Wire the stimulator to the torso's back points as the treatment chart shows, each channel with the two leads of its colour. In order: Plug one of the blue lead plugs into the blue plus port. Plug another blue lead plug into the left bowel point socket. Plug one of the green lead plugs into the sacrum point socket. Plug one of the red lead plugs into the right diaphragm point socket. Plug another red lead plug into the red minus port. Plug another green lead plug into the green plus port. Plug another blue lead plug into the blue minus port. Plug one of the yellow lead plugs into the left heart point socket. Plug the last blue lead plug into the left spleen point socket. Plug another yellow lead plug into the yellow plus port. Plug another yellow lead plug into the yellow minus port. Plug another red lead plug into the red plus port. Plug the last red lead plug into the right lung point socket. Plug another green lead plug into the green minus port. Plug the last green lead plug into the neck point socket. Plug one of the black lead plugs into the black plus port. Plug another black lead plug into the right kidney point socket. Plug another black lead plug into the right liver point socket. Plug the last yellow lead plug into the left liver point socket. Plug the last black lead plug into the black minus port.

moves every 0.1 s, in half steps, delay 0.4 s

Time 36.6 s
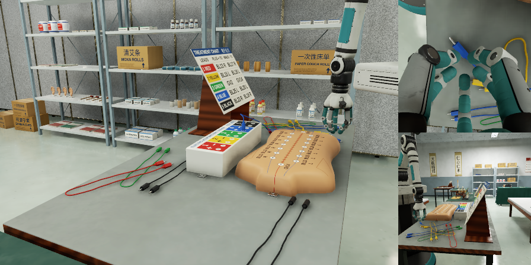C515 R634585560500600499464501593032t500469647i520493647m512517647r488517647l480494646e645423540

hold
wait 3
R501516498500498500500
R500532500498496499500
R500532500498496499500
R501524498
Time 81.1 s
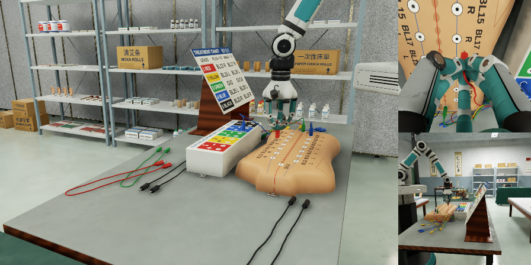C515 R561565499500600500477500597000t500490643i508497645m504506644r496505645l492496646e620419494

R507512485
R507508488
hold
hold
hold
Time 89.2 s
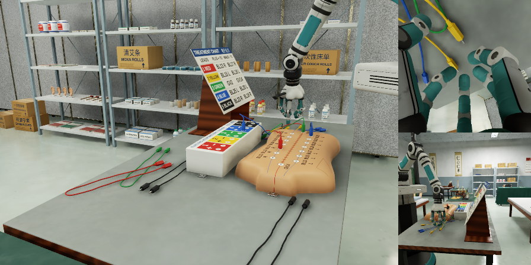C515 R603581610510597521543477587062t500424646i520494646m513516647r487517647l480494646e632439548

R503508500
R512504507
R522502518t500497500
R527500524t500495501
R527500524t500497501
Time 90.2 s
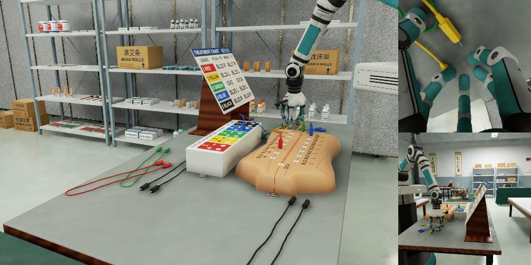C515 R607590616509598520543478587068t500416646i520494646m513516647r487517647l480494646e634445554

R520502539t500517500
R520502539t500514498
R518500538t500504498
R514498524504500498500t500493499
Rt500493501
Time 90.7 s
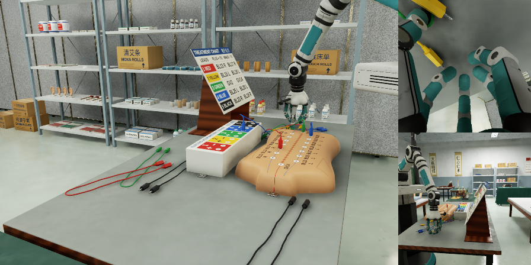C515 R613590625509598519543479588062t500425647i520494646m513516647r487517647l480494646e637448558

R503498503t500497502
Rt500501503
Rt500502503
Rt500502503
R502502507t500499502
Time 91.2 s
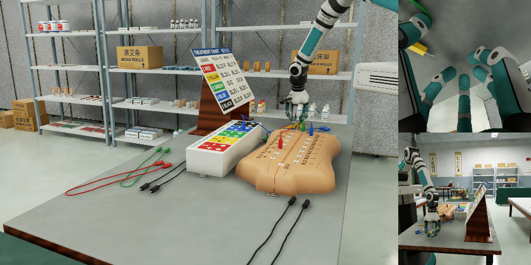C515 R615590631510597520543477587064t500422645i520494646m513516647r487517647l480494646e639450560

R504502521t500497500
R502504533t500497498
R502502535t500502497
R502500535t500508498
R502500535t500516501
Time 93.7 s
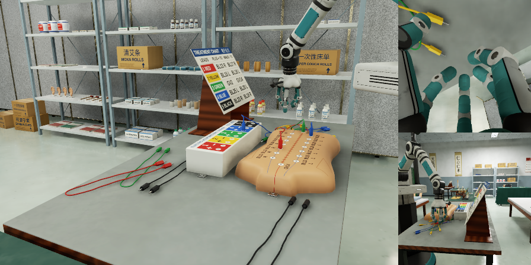C515 R598570618509598517543481588063t500424646i520494646m513516647r487517647l480494646e633436546

R444498413
R449502417
R458506425
R470506439
R480506455
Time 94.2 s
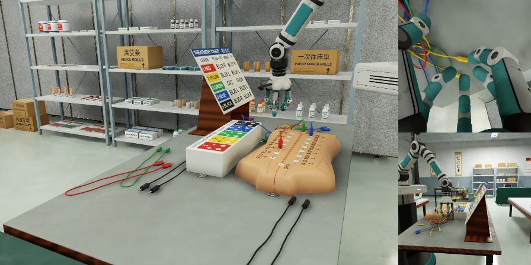C515 R581569594509598518543480588063t500424646i520494646m513516647r487517647l480494646e625432535

R491502477
hold
R503498500
hold
Rt500494500
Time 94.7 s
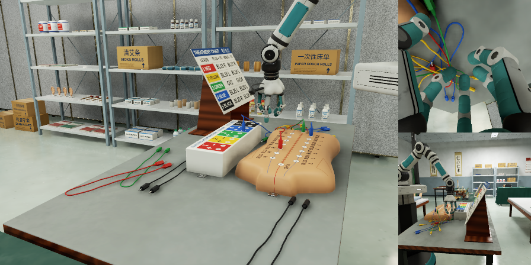C515 R571571578509598517543481588063t500424646i520494646m513516647r487517647l480494646e620431528

Rt500501503
Rt500501503
Rt500499502
Rt500494500
Rt500492499
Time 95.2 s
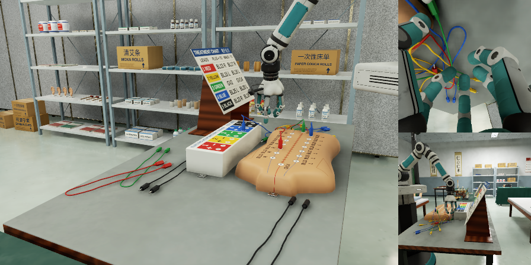C515 R571571577509598517543481588065t500421647i520494646m513516647r487517647l480494646e620431528

Rt500491498
Rt500491498
Rt500492497
Rt500495498
Rt500498499
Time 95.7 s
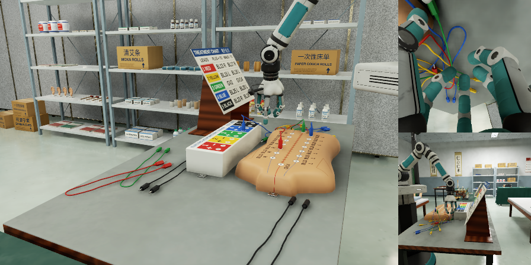C515 R571571578509598517543481588068t500416648i520494646m513516647r487517647l480494646e620431528

hold
hold
R516502515504506498500
R527512530509512495500
R521530522508508496500
R506546505
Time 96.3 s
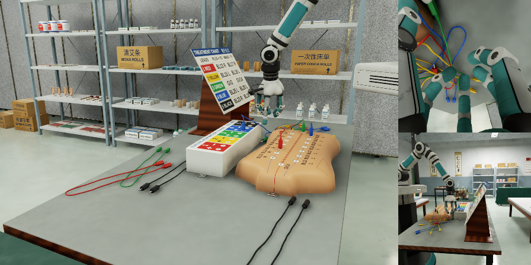C515 R571571578509598517543481588074t500406646i520494646m513516647r487517647l480494646e620431528

R499544492
R497536482
R493520474
R491510467
R491506467
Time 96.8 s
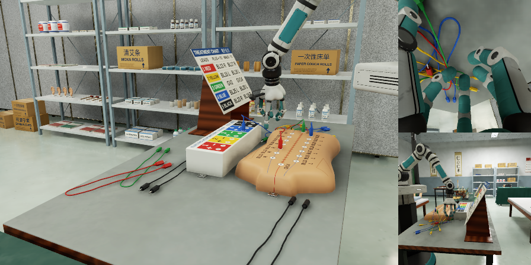C515 R575579582512597521547476585074t500407646i520494646m513516647r487517647l480494646e616437532

R493506471
R495508481
R499512489
R501512496
R503510500
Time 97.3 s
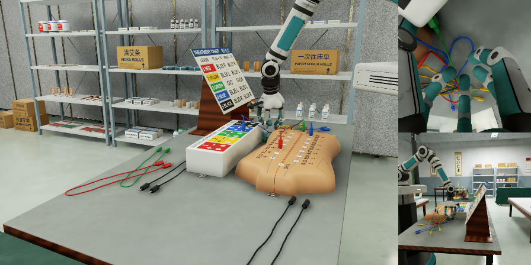C515 R572584574512597521547476585074t500407646i520494646m513516647r487517647l480494646e613439529

hold
hold
hold
R503498500
R505498504
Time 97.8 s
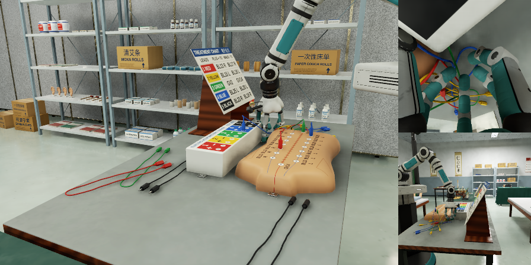C515 R571587573512597521547476585074t500407646i520494646m513516647r487517647l480494646e612441529

R505500509
R507500511
R507498511
R505498509
R505498509
R507498511
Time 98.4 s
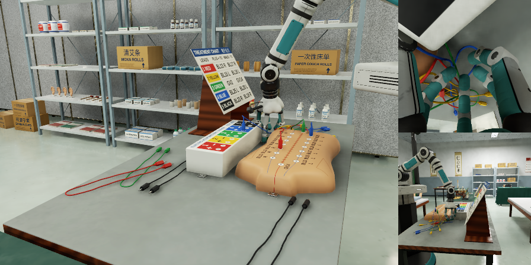C515 R572588574512597521547476585074t500407646i520494646m513516647r487517647l480494646e612442530

R507498511
R505498509
R505498509
R506498508
R508498509
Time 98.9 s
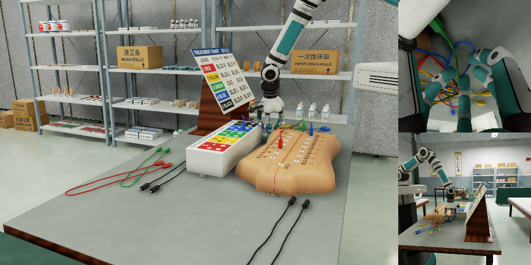C515 R573588577512597521547476585074t500406646i520494646m513516647r487517647l480494646e613442532

R507498511
R507498511
R505496509
R505496509
R505498509
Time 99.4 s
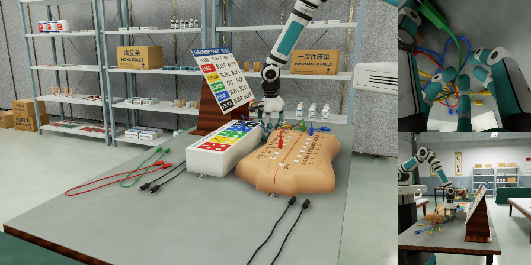C515 R574588580512597521547476585074t500406646i520494646m513516647r487517647l480494646e614442533

R505498509
R505498509
R504498511
R504498511
R504498511
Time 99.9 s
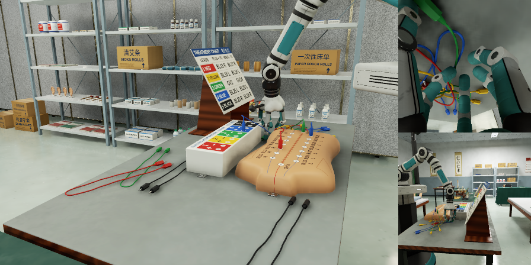C515 R575588583512597521547476585074t500406646i520494646m513516647r487517647l480494646e614443535

R505498509
R504498508
R504498508
hold
hold
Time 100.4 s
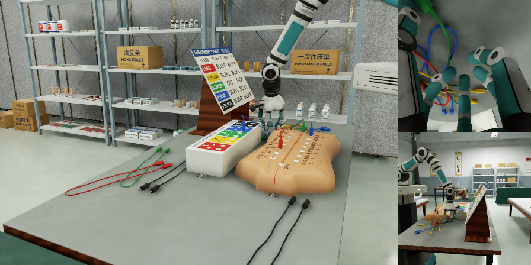C515 R576588586512597521547476585074t500406646i520494646m513516647r487517647l480494646e615444536

hold
R491498498
R482498500
R478498511
R479496519
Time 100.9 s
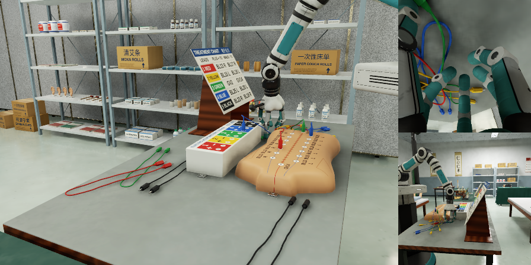C515 R576588588512597521547476585074t500406646i520494646m513516647r487517647l480494646e615444537

R483498530
R488498540
R493498543
R500498544
R504496542
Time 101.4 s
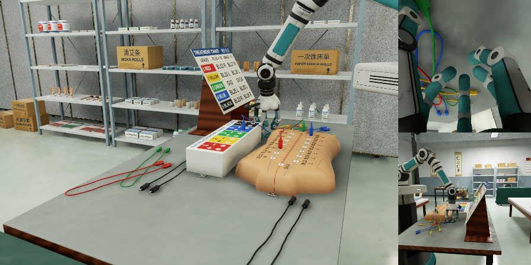C515 R571588591512597521547476585074t500406646i520494646m513516647r487517647l480494646e613448538

R508496538
R505486519
R502474501
R501454493
R501438493
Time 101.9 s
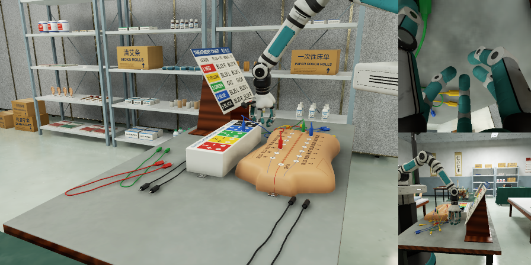C515 R570588603512597521547476585074t500406646i520494646m513516647r487517647l480494646e615453543

R502434488
R500444484
R500466487
hold
hold
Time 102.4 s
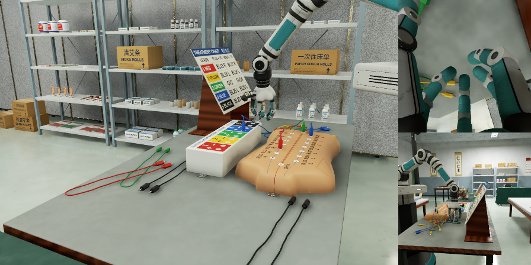C515 R569577603512597521547476585074t500406646i520494646m513516647r487517647l480494646e618444540

hold
R508496496499502502500t500501500
R527490483493508505500t500508501
R547486471485516509500t500511501
R560486461483524512500t500513500
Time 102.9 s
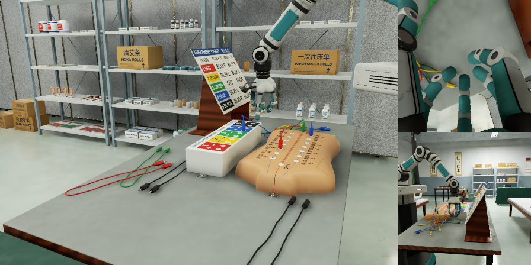C515 R569571601512597521547476585074t500406646i520494646m513516647r487517647l480494646e618441538

R565488458481530513500t500512500
R567496456483532515500t500511500
R567504456484532513500t500511500
R564514456491532508500t500511500
R562520458497532503500t500511500
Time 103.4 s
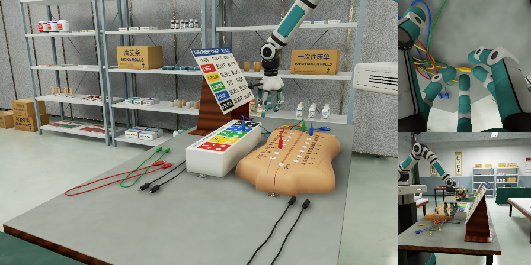C515 R579569594507599510560488579065t500420647i520494646m513516647r487517647l480494646e627432538

R560528458500530500500t500511500
R556532460500528500500t500511500
R548530467500522500500t500511500
R536522475500514500500t500511500
R520510485t500511500
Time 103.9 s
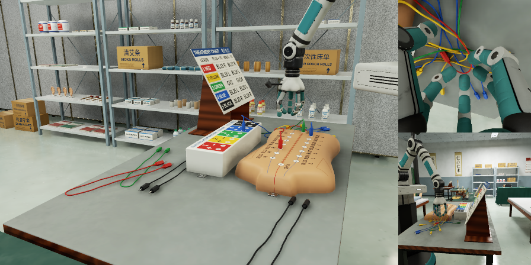C515 R596573582500600500582500557054t500437647i520494646m513516647r487517647l480494646e634426537

R509502495498502499500t500512500
R503498500t500512500
Rt500512500
Rt500511500
Rt500511500
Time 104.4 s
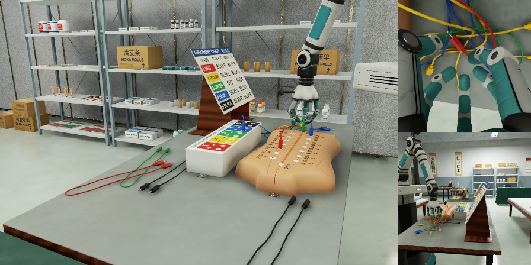C515 R605579576500600500589500545043t500454647i520494646m513516647r487517647l480494646e635426538

Rt500511500
Rt500502499i498501499m498498499r502498499l503500499
Rt500508496i487504494m492489494r508489494l513504494
R503494503t500502500i500500501m500501500r500501500l500500501
R507484511504500495500t500503501r498503501l497499501
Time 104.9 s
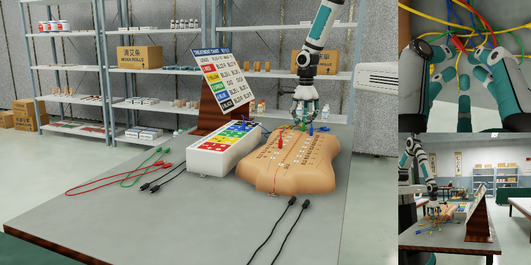C515 R605579576500600500589500545031t500471647i520494646m513516647r487517647l480494646e635427538

R513474526506496489500t500501502m504506503r496506503l493498503
R519480549507482488500t500503499i496501498m497496498r503496498l504501498
R525490567507466488500t500502500i501499500m501501501r499501501l499500501
R527498568509452489500
R523498557510446490500
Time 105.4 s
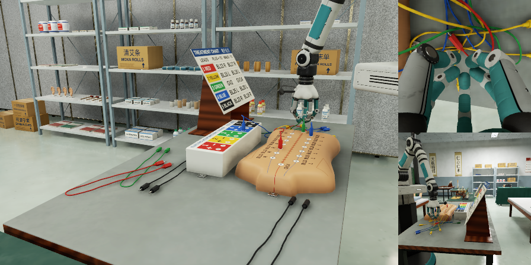C515 R606577578503600501589497545024t500478646i518494646m511515646r489515646l482494646e636425537

R517498542510456490500
R513498529509472492500m500501500
R507498513507486495500i501500500
hold
hold
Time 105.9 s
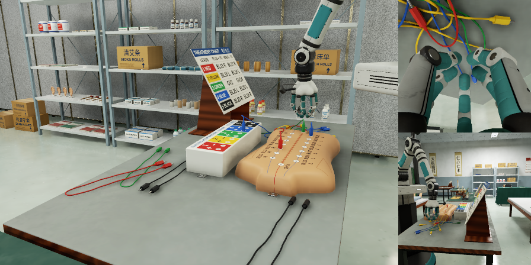C515 R612575595510599512565484574025t500480646i519493646m512516647r488516647l481494647e638428542

Rt500486500
Rt500485501
Rt500476505
Rt500473504
Rt500473502
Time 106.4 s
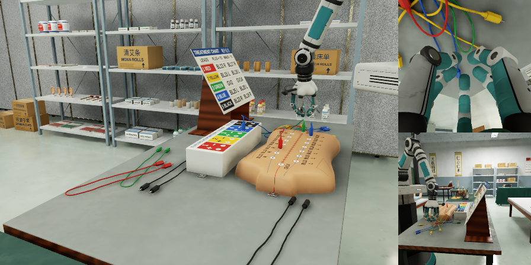C515 R613575598512598517558479579025t500479646i520493646m512517647r488517647l481494647e637428542

Rt500478498
Rt500480496
Rt500485496
hold
Rt500496499
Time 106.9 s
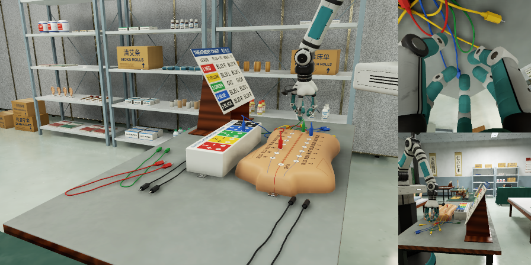C515 R613575598512598517558479579052t500439650i520493646m512517647r488517647l481494647e637428542

hold
hold
R503512500
R503524500
R503528500
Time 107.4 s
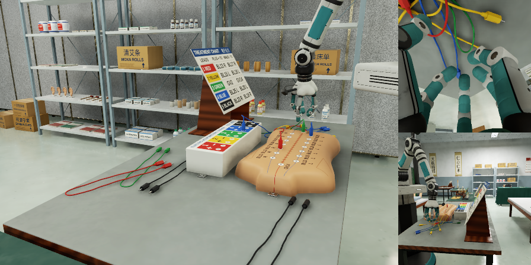C515 R613575598512598517558479579062t500424647i520493646m512517647r488517647l481494647e637428542

R503528500
R504528501
R502524501
R492514509
R482504519
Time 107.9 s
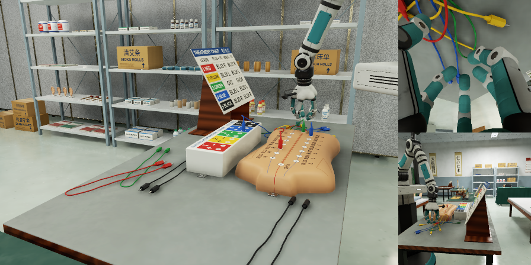C515 R613581598512598517558479579062t500424647i520493646m512517647r488517647l481494647e635432545

R477498525
R476498527
R477498525
R477498525
R481500523
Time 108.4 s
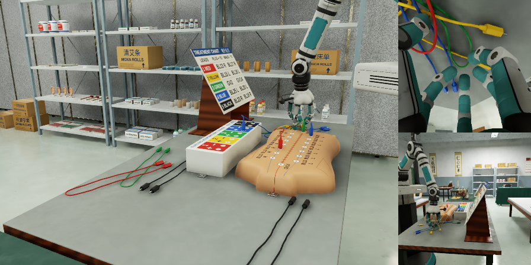C515 R610585602512598517558479579062t500424647i520493646m512517647r488517647l481494647e633437548

R485504519
R486504517
R486506517
R485508519
R482510519
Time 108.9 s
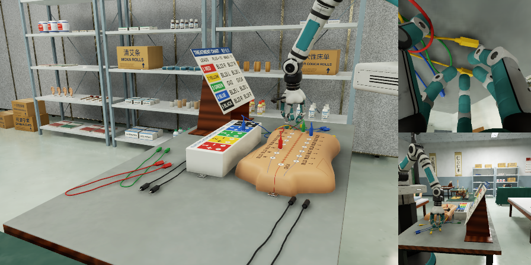C515 R603586609512598517558479579062t500424647i520493646m512517647r488517647l481494647e631441550

R481512520
R482512519
R482508519
R482502519
R484500520t500498500
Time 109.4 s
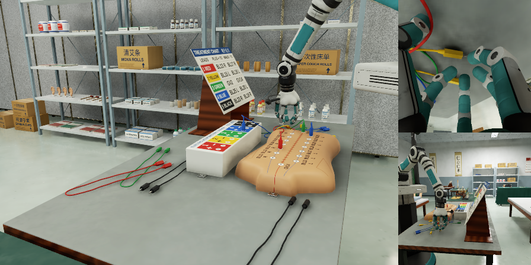C515 R598589614512598517558479579062t500424647i520493646m512517647r488517647l481494647e628448552

R484500520t500496500
R484500520t500493500
R484500520t500494500
R491500511t500494500
R497500503t500498501
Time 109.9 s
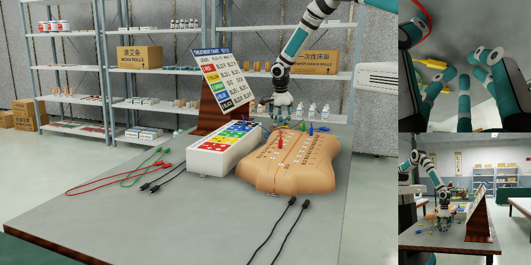C515 R593590620512598516558480579064t500422646i520493646m512517647r488517647l481494647e626453554

Rt500503501
Rt500508501
Rt500511499
Rt500512499
Rt500511498
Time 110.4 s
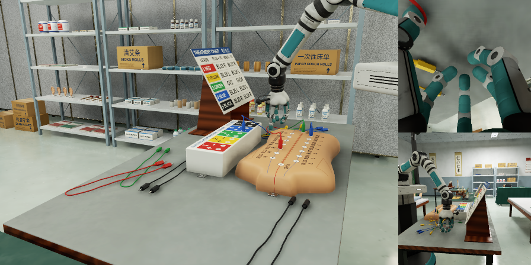C515 R590590622512598516558480579068t500415647i520493646m512517647r488517647l481494647e626455555

Rt500504499
Rt500497501
hold
Rt500496502
Rt500495501
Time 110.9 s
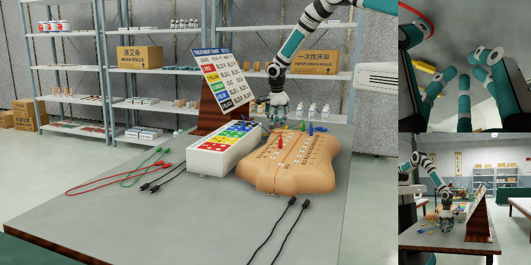C515 R590590622512598516558480579059t500429645i520493646m512517647r488517647l481494647e626456555

Rt500494501
R499500507t500492500
R496500520t500489498
R493500531t500491497
R493498533t500497497
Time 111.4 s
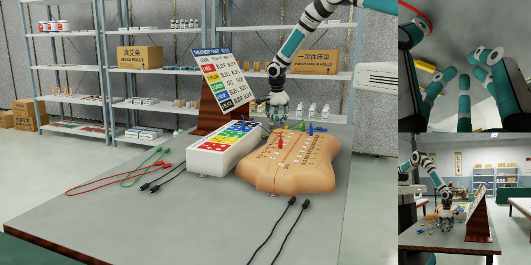C515 R590590622512598516558480579063t500422647i520493646m512517647r488517647l481494647e626455555

R493496533t500506499
R496496533t500513501
R496496533t500512503
R496498533
R499498527
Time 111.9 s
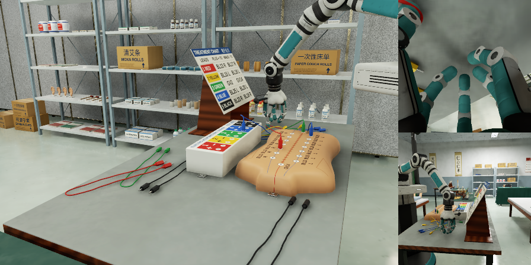C515 R588590631512598516557480579070t500413644i520493646m512517647r488517647l481494647e626461557

R500498516
hold
Rt500511503
hold
hold
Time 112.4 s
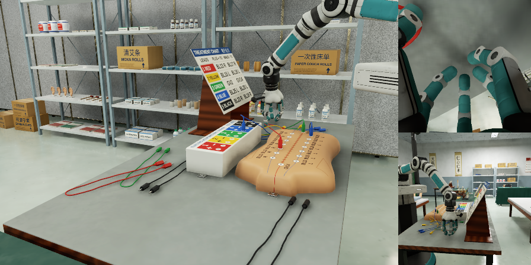C515 R587590636512598516557480580070t500413644i520493646m512517647r488517647l481494647e626466559

hold
R503496490
R500494474
R500494472
R503496471
R501496473
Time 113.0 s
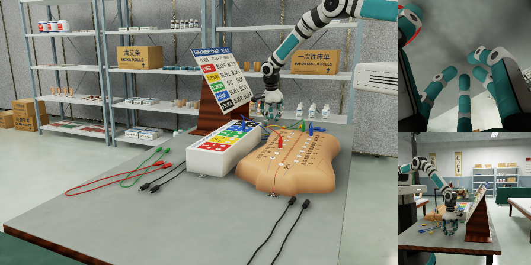C515 R587590635512598516557480580069t500414644i520493646m512517647r488517647l481494647e626465559

R501492473
R505488475
R506482479
R505480481
R504476483
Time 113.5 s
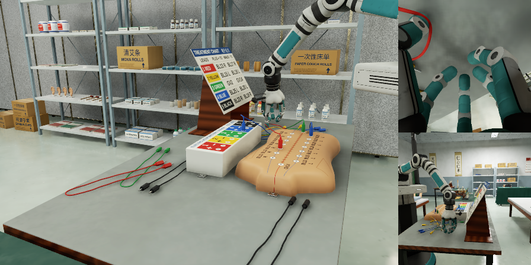C515 R587588627512598517558479579063t500423647i520493646m512517647r488517647l481494647e625459556

R504472485
R506466489
R505464491
R505464491
R505464491
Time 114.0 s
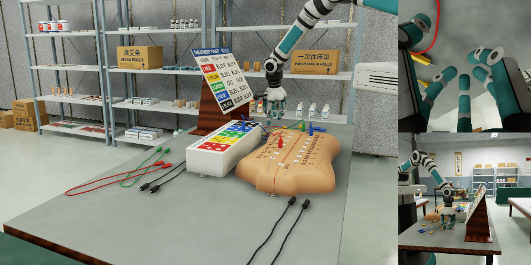C515 R587582623512598517558479579062t500424647i520493646m512517647r488517647l481494647e625452553

R506468489
R504478495
hold
R503498500
hold
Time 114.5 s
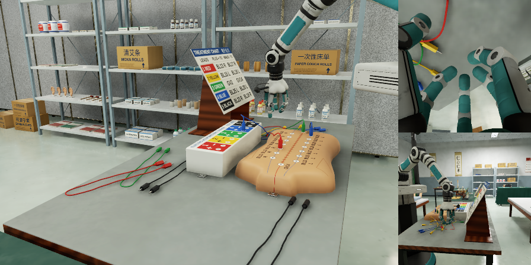C515 R588574621512598517558479579062t500424647i520493646m512517647r488517647l481494647e627445550

R504500498
R511514499
R521530499
R526538500
R526538500
R518534500
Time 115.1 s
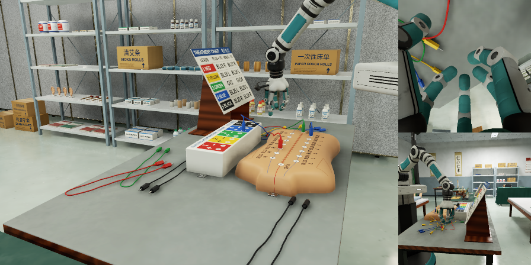C515 R588574621512598517558479579062t500424647i520493646m512517647r488517647l481494647e628445550

R512532502
R509532502
R507530503
R510518513
R513504526
